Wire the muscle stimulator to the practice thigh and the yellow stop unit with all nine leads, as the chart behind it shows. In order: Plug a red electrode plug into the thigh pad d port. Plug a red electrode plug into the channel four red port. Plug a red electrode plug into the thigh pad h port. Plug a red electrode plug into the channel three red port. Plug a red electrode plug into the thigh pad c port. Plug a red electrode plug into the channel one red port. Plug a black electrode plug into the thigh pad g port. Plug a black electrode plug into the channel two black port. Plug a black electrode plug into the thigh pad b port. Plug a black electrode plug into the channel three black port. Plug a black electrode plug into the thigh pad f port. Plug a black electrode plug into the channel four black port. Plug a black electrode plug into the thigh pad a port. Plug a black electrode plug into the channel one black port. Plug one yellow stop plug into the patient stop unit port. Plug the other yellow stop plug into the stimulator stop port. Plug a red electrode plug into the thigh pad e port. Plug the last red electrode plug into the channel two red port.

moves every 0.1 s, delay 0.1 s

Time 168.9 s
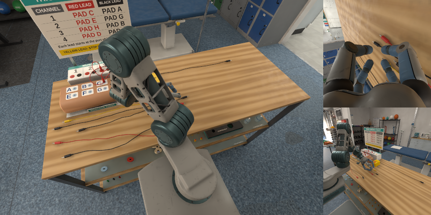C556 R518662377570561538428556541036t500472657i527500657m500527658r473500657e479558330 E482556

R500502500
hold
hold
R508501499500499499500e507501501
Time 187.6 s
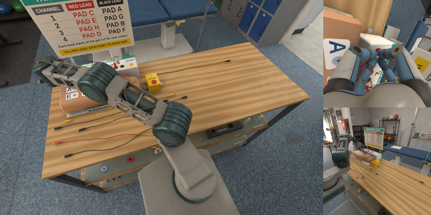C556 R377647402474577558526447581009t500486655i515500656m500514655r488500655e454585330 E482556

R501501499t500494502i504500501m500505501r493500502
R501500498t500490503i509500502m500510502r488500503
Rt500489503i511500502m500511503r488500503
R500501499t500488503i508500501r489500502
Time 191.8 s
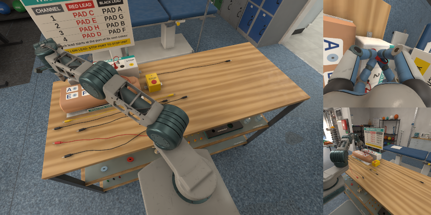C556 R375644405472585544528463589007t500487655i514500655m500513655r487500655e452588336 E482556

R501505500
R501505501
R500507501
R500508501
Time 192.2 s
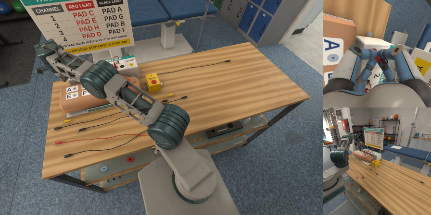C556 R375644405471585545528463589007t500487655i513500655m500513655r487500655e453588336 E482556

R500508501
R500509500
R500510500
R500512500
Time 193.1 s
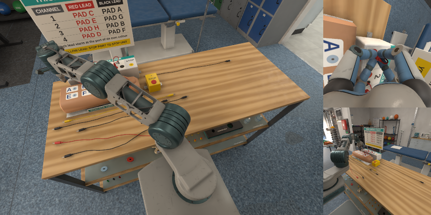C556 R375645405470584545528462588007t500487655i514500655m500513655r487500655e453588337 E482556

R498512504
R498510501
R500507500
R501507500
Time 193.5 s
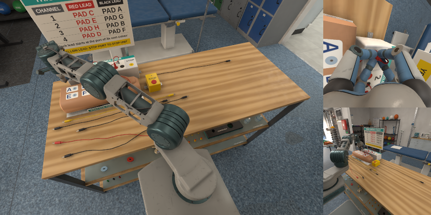C556 R375646406471585545528463589007t500487655i514500655m500513655r487500655e452590337 E482556

R502507502
R502507503
R501507503
R500507502
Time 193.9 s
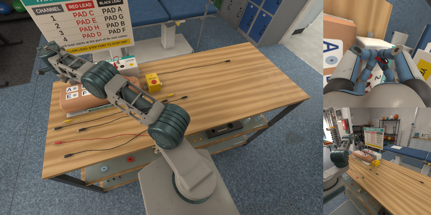C556 R375646406471585545528463589007t500487655i514500655m500513655r487500655e453589337 E482556

R499507502
hold
hold
R500503502
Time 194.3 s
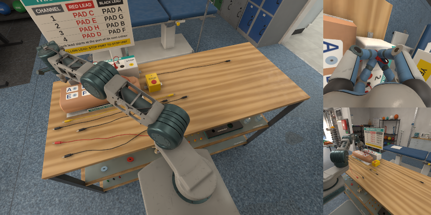C556 R375646406471585545528463589007t500487655i514500655m500513655r487500655e452589337 E482556

R500501502
R500499502
hold
R500499502
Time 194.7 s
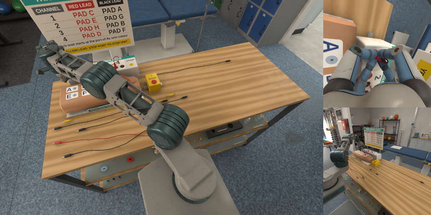C556 R375646405472585544527463589007t500487655i514500655m500513655r487500655e452589336 E482556

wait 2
Rt500511494i480500488m500480488r519500488
Rt500502498i492500495m500492495r507500495
Rt500491502i506500501m500507501r493500501
Rt500488502i512500502m500512502r488500502
R500500501t500488503i513500502m500513502r487500503
Rt500490503i511500502m500508502r491500502
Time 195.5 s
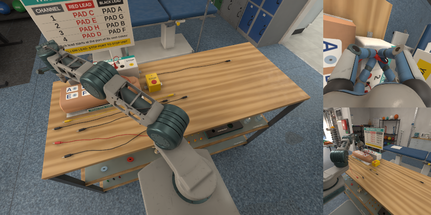C556 R375646406471585544528463589018t500481656i518500656m500518656r482500656e452589337 E482556

Rt500491503i504500501r496500501
Rt500492502i499500500r497500501
R500503498t500492503
Rt500492503
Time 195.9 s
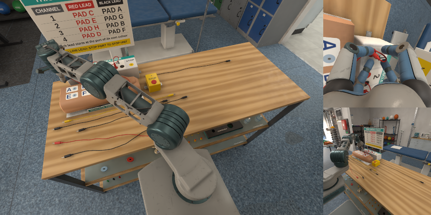C556 R375645406471585545528463588031t500476656i527500658m500526658r475500657e452589337 E482556

R500501497
R501499495m500499499r498500500
R501498495t500493502r500500499
Rr501500500
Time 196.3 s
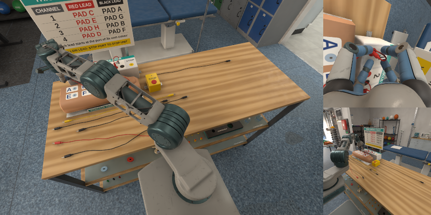C556 R376644405471585545528463588035t500472658i526500657m500526658r473500658e453588336 E482556

Rt500497501
Rt500499500
Rt500499500
R502492497t500498500i502500500m500502500r499500500
R506476493t500498500
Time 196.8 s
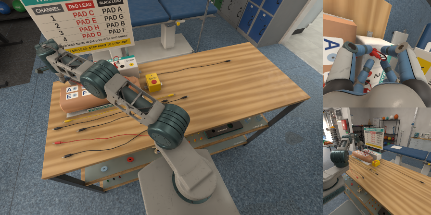C556 R376644405472585544528463589035t500471658i526500657m500525657r474500658e453588336 E482556

R512460493501499499500t500501500
R519454496502498497500t500503499r499500500
R527458502503497495500t500503499
R538466506504495493500
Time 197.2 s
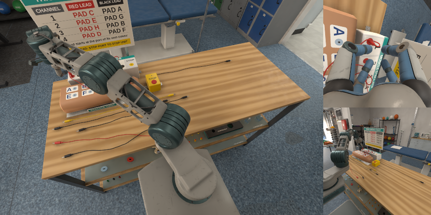C556 R382628402472585546524460588037t500471658i527500658m500527657r473500658e457579333 E482556

R548475510505494491500t500501500
R552482512505493490500e536477501
R552488513505493490500e536480502
R552492514506493489500e535482500
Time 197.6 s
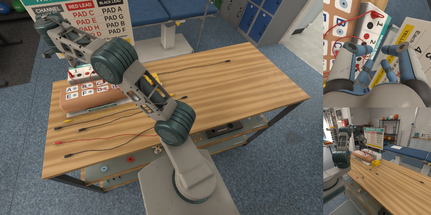C556 R402618407478584550510451587036t500473658i527500658m500527657r473500658e470567333 E482556

R552494515506493489500
R552496515505493489500
R553498516504493489500
R552499516504493489500
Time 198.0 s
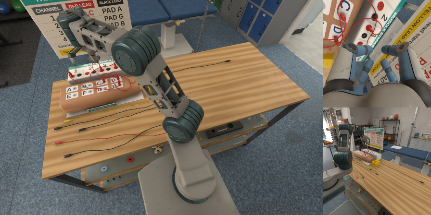C556 R425615413485582555493443582036t500473658i527500658m500527657r473500658e486559333 E482556

R551500515504493489500
R552501515504493488500
R552502516503493488500
R552503516502494488500
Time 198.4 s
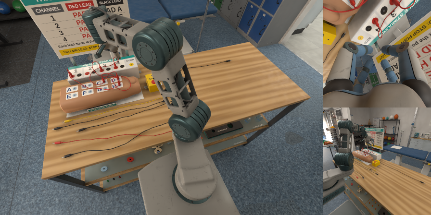C556 R447615420493580559474441577036t500473658i527500658m500527657r473500658e499555333 E482556

R552503516502494488500
R552503515502494488500
R551503515502494488500
R551504515501494488500
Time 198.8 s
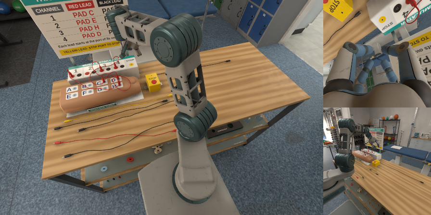C556 R470617427501579561456445571036t500473658i527500658m500527657r473500658e510552333 E482556

R551505515500494488500
R552506516500494488500
R552506516500494488500
R551505515500494488500e520502506
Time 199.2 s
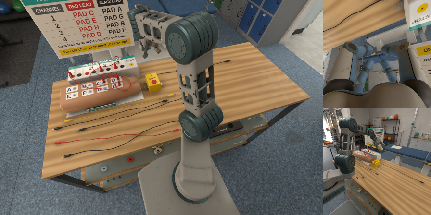C556 R493619434509578562441454566036t500473658i527500658m500527657r473500658e518551334 E482556

R551506515499495488500
R552507515499495488500
R551507515499495488500
R551507515499494488500
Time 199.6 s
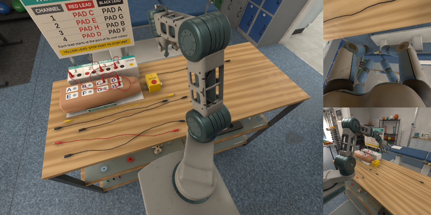C556 R515622440518576562428467561036t500473658i527500658m500527657r473500658e526552336 E482556

R551507515498495488500
R551508515498495488500
R550508515497495487500
R551508515497495487500
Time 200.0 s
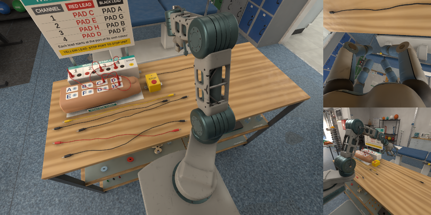C556 R540625448528574562417486555036t500473658i527500658m500527657r473500658e534554342 E482556

R551509515497495488500
R551510515497496488500
R551511515497496488500
R549512516497495487500
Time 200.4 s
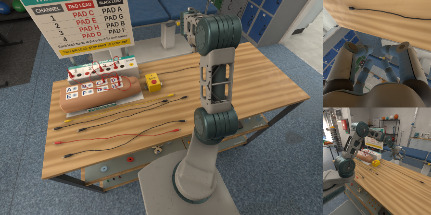C556 R560629453536571560413502550036t500473658i527500658m500527657r473500658e538557347 E482556

R550513515496495487500
R550514515496495487500
R548516515496495487500
R547519515495496487500
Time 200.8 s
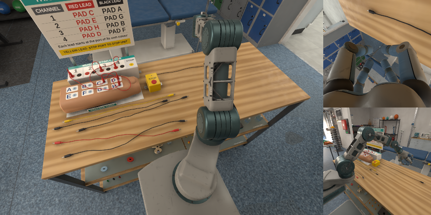C556 R582635460545568558412522542036t500473658i527500658m500527657r473500658e545564355 E482556

R546522515495496487500
R544527515494495487500
R538533513494496487500
R529540511494496488500
